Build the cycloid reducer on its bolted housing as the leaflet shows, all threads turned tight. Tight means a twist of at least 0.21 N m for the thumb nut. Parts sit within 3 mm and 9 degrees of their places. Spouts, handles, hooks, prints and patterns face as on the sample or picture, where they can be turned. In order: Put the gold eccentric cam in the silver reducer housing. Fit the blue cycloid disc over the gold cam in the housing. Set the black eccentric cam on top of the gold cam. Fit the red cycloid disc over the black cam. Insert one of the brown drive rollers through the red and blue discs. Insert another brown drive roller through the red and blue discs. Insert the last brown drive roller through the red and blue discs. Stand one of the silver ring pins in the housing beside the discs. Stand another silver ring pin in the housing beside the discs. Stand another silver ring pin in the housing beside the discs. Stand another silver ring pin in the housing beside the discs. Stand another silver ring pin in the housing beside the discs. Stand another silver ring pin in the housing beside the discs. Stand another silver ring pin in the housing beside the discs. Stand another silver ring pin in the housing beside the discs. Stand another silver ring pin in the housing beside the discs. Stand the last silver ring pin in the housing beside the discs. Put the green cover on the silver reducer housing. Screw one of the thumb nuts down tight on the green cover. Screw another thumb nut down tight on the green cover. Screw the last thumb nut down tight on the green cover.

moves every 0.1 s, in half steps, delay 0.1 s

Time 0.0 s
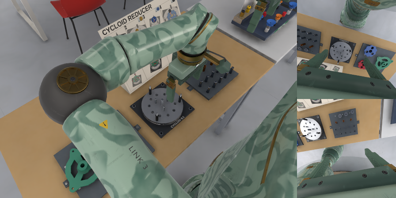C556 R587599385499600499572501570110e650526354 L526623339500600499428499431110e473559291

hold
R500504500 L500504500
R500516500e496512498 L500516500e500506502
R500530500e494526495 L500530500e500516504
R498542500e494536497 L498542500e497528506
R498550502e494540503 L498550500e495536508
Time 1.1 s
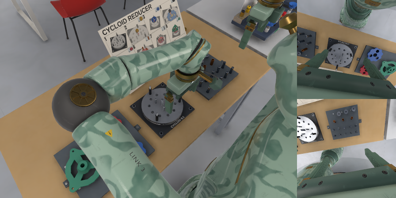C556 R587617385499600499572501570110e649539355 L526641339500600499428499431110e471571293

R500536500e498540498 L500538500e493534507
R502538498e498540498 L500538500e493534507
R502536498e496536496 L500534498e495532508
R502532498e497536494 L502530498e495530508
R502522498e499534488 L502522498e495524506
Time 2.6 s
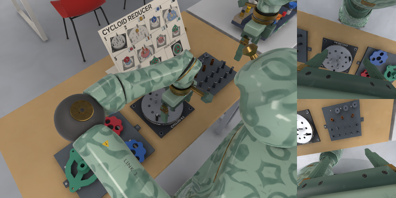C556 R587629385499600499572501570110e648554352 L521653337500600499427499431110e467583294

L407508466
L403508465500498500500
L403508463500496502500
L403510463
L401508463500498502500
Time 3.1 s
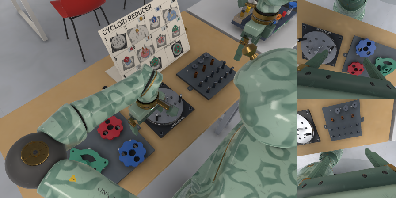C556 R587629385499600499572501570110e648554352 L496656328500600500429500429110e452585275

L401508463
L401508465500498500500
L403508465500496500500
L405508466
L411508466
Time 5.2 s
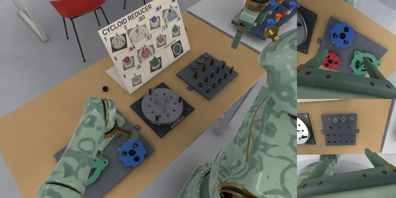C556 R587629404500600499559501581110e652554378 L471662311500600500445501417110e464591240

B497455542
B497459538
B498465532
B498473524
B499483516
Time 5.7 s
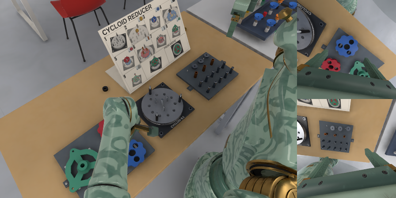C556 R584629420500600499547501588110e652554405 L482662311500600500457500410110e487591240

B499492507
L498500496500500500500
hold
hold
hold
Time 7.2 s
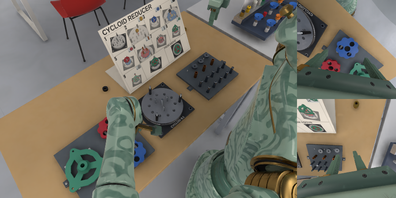C556 R573647454500600499555501584040e640571433 L484662311500600500459500409110e492591241

R467546583504508500500
R463546583504508500500
R457548581502508502500
R451548578502508502500
R449546576502508502500
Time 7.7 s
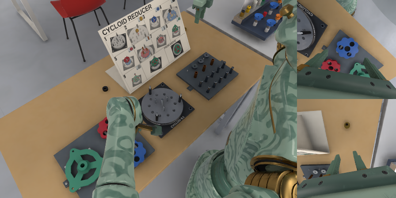C556 R563661477501600499562500579040e623580441 L484662311500600500459500409110e492591241

R448548572502508502500
R457560556502506502500e427566512
R471568538e447566507 Le500500500
R484556519502502500500e466546503
R492536505
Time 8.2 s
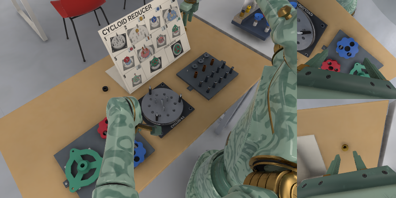C556 R552677492501600499566500575040e601596445 L484662311500600500459500409110e492591241

R496518500
hold
hold
hold
hold
hold
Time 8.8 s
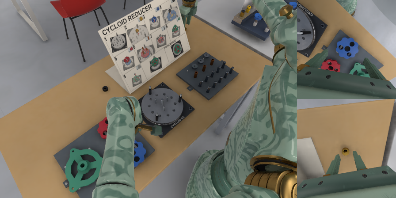C556 R551680492501600500567500575040e599599445 L484662311500600500459500409110e492590241

hold
R500506498502500502500
R498516498
R498520500
R498522500
R498520500
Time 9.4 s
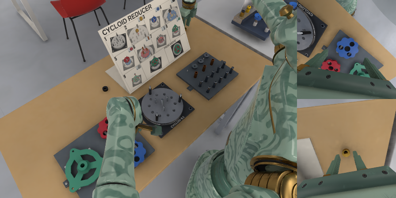C556 R551683492500600500567500575040e599601445 L484662311500600500459500409110e492590241

R500514500
R502508498
hold
R500498500
R500498500500500500480
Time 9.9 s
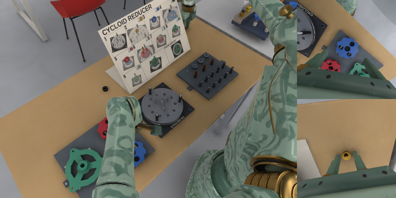C556 R551687492500600500567500575040e598603445 L484662311500600500459500409110e492590241

hold
hold
hold
R500496500
R500484500500500500494
R502468498
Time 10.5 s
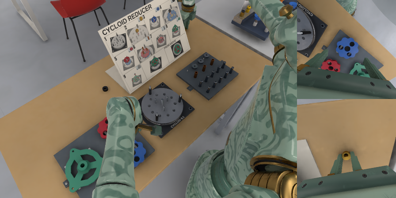C556 R551687492500600500567500575025e598603445 L484662311500600500459500409110e492590241

R509444491
R516426479
R532428461500490500500
R543440440498480500500
R552454428498478498500
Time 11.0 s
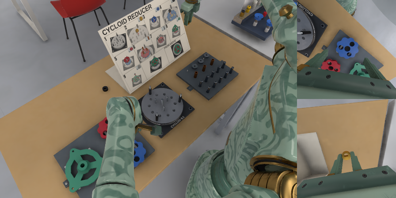C556 R554672488499600501564500577025e608592445 L484662311500600500459500409110e492590241

R555462425498478498500
R551466420498478500500
R549466418498478500500
R548466416498478498500
R544466414498480498500e566500480
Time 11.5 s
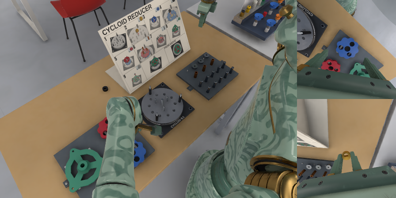C556 R568661467498600501546500589025e635587442 L484662311500600500459500409110e492591241

R542466413498480498500
R542466413498478498500
R539468417498478498500
R535470423498480498500
R527478442498486498500
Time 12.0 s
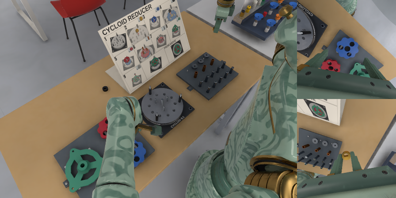C556 R579652444499600501527499596025e651584435 L484662311500600500459500409110e492591241

R517486463498492498500
R510492481
hold
hold
hold
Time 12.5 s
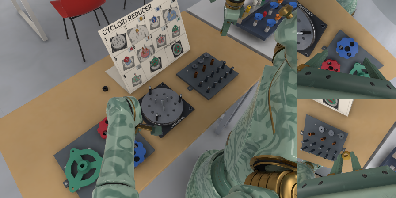C556 R584648435500600500520500598025e655579431 L484662311500600500459500409110e492591241

R500500500
R498502500
R496506500e499516510
R492510499500502500500e496528518
R488512497e492534521
R486514495e492542523
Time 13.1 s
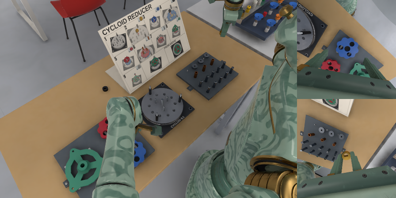C556 R583650435500600500521500598025e654583433 L484662311500600500459500409110e492590241

R486514495500502500500e490552525
R484514495e488562527
R485514493e486574527
R487512493e480586524
R487508493e480590522
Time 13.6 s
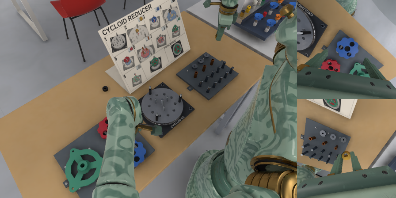C556 R579654434500600500522500598025e651598440 L484662311500600500459500409110e492590241

R486508495e477582514 Le498500500
R485510493500498500500e471568511
R479510488500496500500e471548509
R473512486500496500500e465532509 Le500506500
R470516481500494500500e459526510
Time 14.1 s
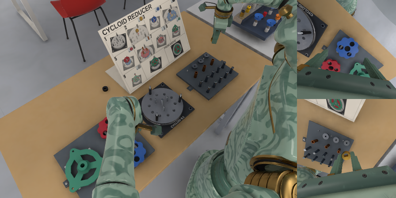C556 R574656432500600500521500598025e644618444 L484662311500600500459500409110e492590241

R460514476500492500500e451522512
R450514470500490500500e441516513
R441512461500488502500e429510512
R434510452500484502500e417504509
R423506441500478502500e403494506
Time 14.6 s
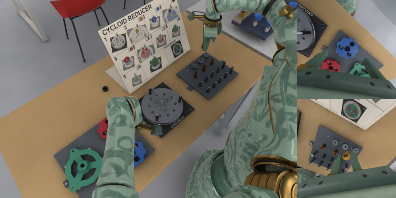C556 R562661424500600500512500599025e628624447 L484662311500600500459500409110e491591240

R414500426500472502500e388482500
R411494412500468500500e376470491
R414486404498464500500e375462479
R420482403498462502500e386458470
R432480404498462502500e395456461
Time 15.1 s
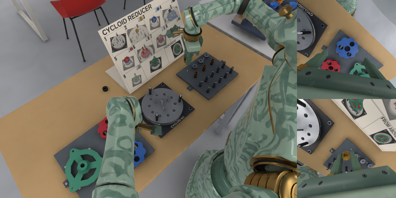C556 R539660403501600501485499599025e596618445 L484662311500600500459500409110e492591241

R442478407498464502500e408458456
R450478411498466502500e420460453
R459480416498468502500e434462454
R466482425498472502500e442466453
R472486433498474500500e452474458
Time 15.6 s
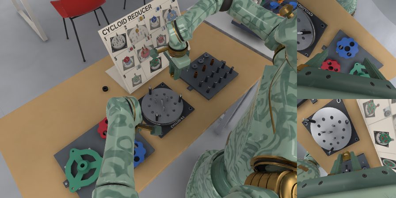C556 R524655378500600501453499588025e571605432 L484662311500600500459500409110e492591241

R479488444498478500500e463474463
R484490454498482500500e473480469
R489490465498486502500e480486476
R492494477498490502500e487488483
R495496490e495492492
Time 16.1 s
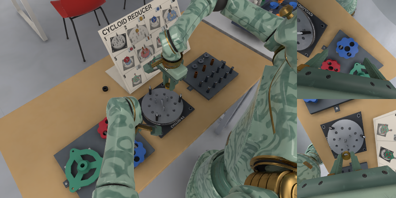C556 R518652364500600500437500578025e561599422 L484662311500600500459500409110e491591241

R500498496500498500500e498500498
hold
hold
R496510500500502500500
R492526499
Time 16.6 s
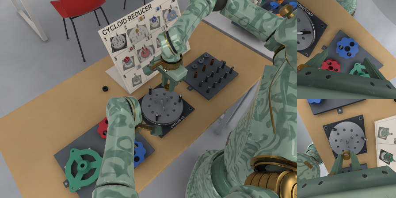C556 R517652363500600500435500576025e561598421 L484662311500600500459500409110e492591241

R486548499500504500500
R482560498
R486552499500502502500
R492534499500502502500
R498514500
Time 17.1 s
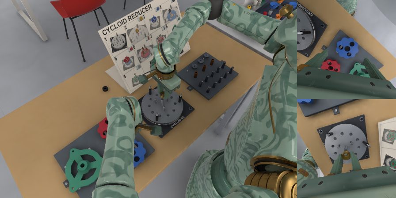C556 R513664362500600500437500578025e558607419 L484662311500600500459500409110e492591241

hold
hold
hold
R500500500
hold
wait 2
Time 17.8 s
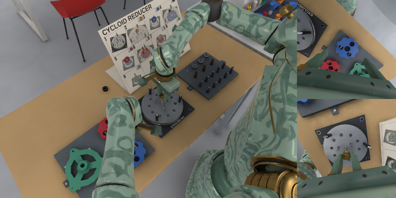C556 R513666362500600500438500578025e558608419 L484662311500600500459500409110e492591241

hold
R502498500
hold
R502496498
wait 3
R504504500
R506510499
R504512498500498500500
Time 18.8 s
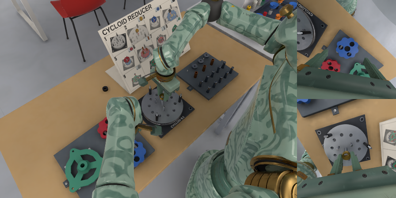C556 R513667362500600500438500578025e558608419 L484662311500600500459500409110e492591241

R502512498
R502514498
R502518500
R502524500
R502528498
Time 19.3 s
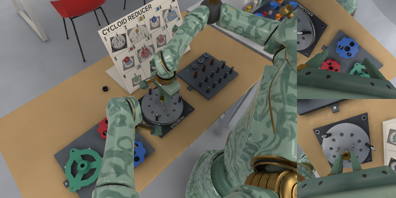C556 R514671362500600500437500578025e558611419 L484662311500600500459500409110e492591241

R502528498
R502526500
R502520500
R502514500
hold
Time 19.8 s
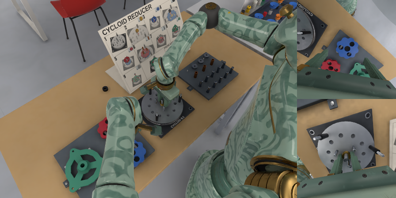C556 R514678362500600500437500578025e558616419 L484662311500600500459500409110e492591241

hold
hold
R502498498500500500510
R502500498500500500507
hold
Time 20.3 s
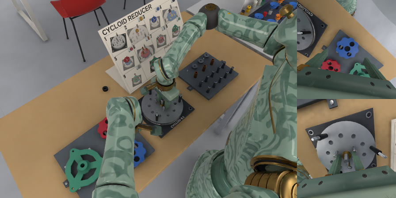C556 R514679362500600500437500578035e558617419 L484662311500600500459500409110e492591240

hold
R500490500 L502506498
R500478500 L502516498
R500462500 L502532496500498500500
R500446500 L503550494
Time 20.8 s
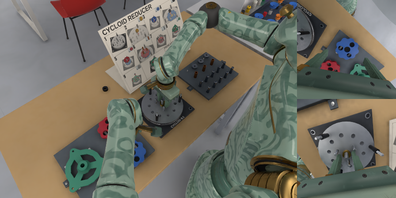C556 R514676362500600500437500578032e558615419 L484665311500600500459500409110e491592241

R501440510500500500493 L503554492
R500442524500496500500e515472515 L503540494
R500456550500492498500 L504520498
R501476578500486498500 L502508498500498500500
R502490593500484500500
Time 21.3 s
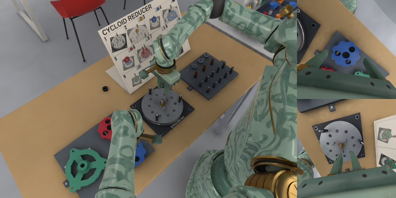C556 R513662370500600500434500575025e561607423 L485676310500600500460500408110e490598241

R500496596500484500500
R500496596502482500500
R500494592502484500500 L502498500
R501496576502488498500
R501498552500490498500
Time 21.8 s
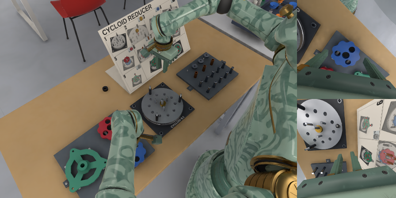C556 R513661396500600500423500563025e574610434 L485676310500600500461500408110e490598241

R500498528500494500500
hold
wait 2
R500498500
L500500500
L494506501500502502500
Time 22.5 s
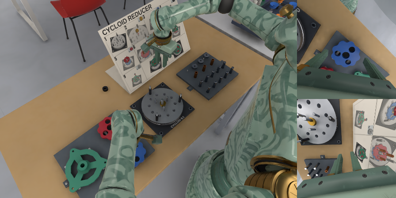C556 R513661402500600500420500560025e576610436 L485676310500600500461500408110e490598241

L490514503
L494520503500502500500
L498524500
L500522498
L500516500
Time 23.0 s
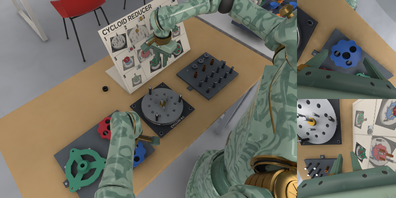C556 R512661402500600500420500560025e576610436 L483680310500600500459500409110e489600242

L502508500
L502502500
hold
L500498500500500500485
hold
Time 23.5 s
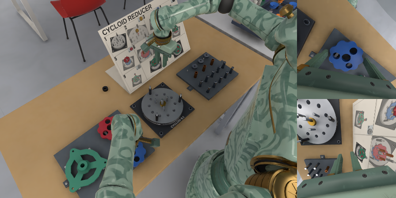C556 R513661402500600500420500560025e576610436 L483683310500600500459500409110e489601243

hold
hold
L502496498500500500494
L502486498
L500470500
L504444504
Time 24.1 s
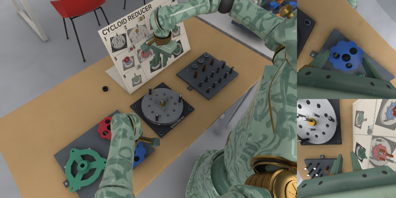C556 R512661402500600500420500560025e576610436 L483681310500600500459500409099e489601242

L509424509
L524424528500496500500
L536438551500490500500
R502500500 L546462568500488500500
L551484577500488500500
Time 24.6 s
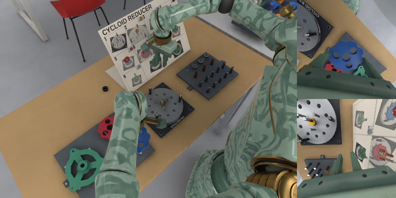C556 R513661401500600500420500560025e576610436 L489663319500600500464500407099e490592246

L555494579500488500500
L555494579502488500500
L554494575502488500500
L548494568502490498500
L536496551502492498500
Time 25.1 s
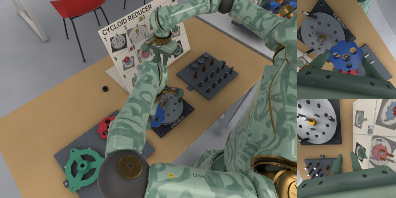C556 R513661402500600500420500560025e576610436 L503662340499600499475499403099e489590269

L523498532502494500500
L511498513
hold
L500498500
hold
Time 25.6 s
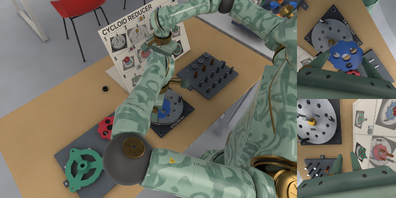C556 R513661401500600500420500560025e576610436 L507661346500600500478500402099e490591277

hold
B500504493
B500511481
B500519468
B500525457
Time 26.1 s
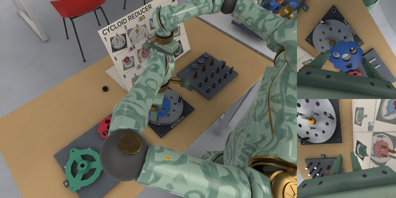C556 R515661403500600500423500563025e579610435 L507661348500600500474500403099e488591278

B500531446
B500536437
B501540431
B501542428
B501542427
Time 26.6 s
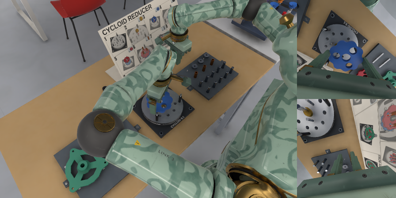C556 R530661405500600500439500580025e598610423 L509661353500600500453500412099e476591290

B501541428
B501540432
B501536438
B500531447
B500525457
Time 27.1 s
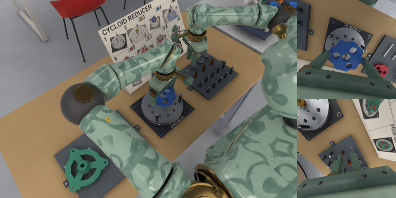C556 R546661404500600500462500592025e617610404 L513661359500600500432500427099e464591307

B500518468
B500511481
hold
hold
hold
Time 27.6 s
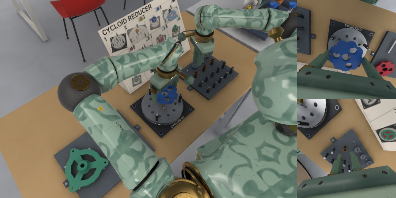C556 R551661403500600500470500595025e623610395 L515661361500600500426500433099e461591315

hold
hold
L496510500500504500500
L492524499500506500500
L492530499
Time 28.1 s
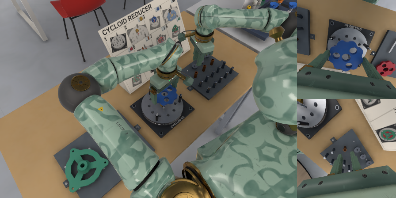C556 R551661403500600500470500595025e623610395 L514663361500600500425500434099e461591315

L496528498
L500516500
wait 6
L500498498
hold
L500496498
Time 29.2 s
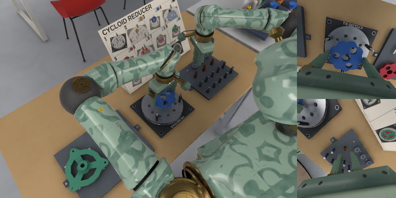C556 R551661403500600500470500595025e623610395 L513668361500600500424500435099e460595315

hold
hold
hold
L500510498
L500520498
L500526498
